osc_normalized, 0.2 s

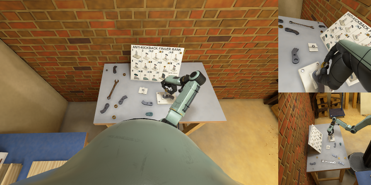R 598 -174 963, -9 13 -99, 75 66 2, 9, tips 23 36 129, 24 74 131, 8 54 77, -13 52 68. Base. Camera 99 4 1709, 53 3 -85, 5 -100 0

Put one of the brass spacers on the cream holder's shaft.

[0.000, -0.002, -0.081, 0.052, 0.047, 0.001, 1.00, 0.000, 0.000, 0.000, 0.000, 0.000, 0.000, 0.000, 0.000, 0.000, 0.000, 0.000, 0.000, 0.000, 0.000, 0.000]
